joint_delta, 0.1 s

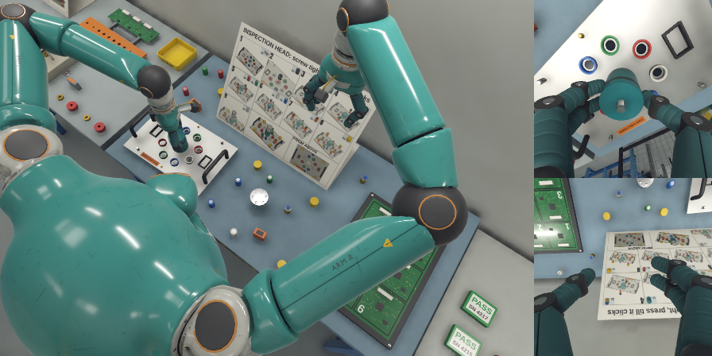R joints 111 55 -70 85 110 -105 -32, 471 -143 321, 0 0 -100, 0 100 0, 66, tips 0 -42 146, 12 41 147, -12 41 146. L joints 79 76 -77 136 -95 78 -53, 314 221 70, 1 0 -100, -64 -77 -1, 39, tips 0 28 144, 12 -28 146, -12 -28 146. Torso joints 484. Base. Camera 36 -278 897, 36 24 -90, 59 -81 2

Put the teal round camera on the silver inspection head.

R498499499498499501498499t500500500i500500500m500500500 L506501483498500486202485t500472489i500522493m500524492
